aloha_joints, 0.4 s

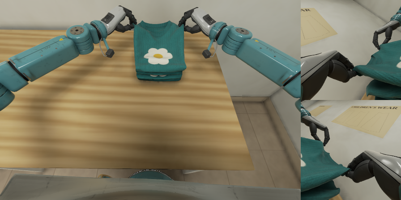R joints 72 34 -68 70 -16 8 82, 727 -105 934, 58 50 -64, 48 42 77, 0, tips 16 43 123, 22 55 125, 5 50 123. L joints 71 37 -69 80 -27 -2 93, 713 104 941, 62 -46 -63, -51 38 -77, 0, tips 17 -43 123, 21 -57 126, 5 -50 123. Torso joints 232. Base. Camera 167 3 1270, 51 2 -86, 5 -100 0
[1.231, 0.643, -1.198, 1.394, -0.479, -0.037, 1.628, 0.00, 0.017, -0.043, 0.123, 0.021, -0.057, 0.126, 0.005, -0.050, 0.123, 1.258, 0.588, -1.195, 1.222, -0.280, 0.148, 1.426, 0.00, 0.016, 0.043, 0.123, 0.022, 0.055, 0.125, 0.005, 0.050, 0.123, 0.232, 0.000, 0.000, 0.000]

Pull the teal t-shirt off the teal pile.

[1.228, 0.662, -1.193, 1.432, -0.477, -0.053, 1.625, 0.00, 0.021, -0.077, 0.102, 0.019, -0.028, 0.111, 0.005, -0.043, 0.119, 1.259, 0.630, -1.195, 1.305, -0.270, 0.109, 1.434, 0.00, 0.021, 0.077, 0.103, 0.019, 0.030, 0.112, 0.005, 0.042, 0.118, 0.232, 0.000, 0.000, 0.000]
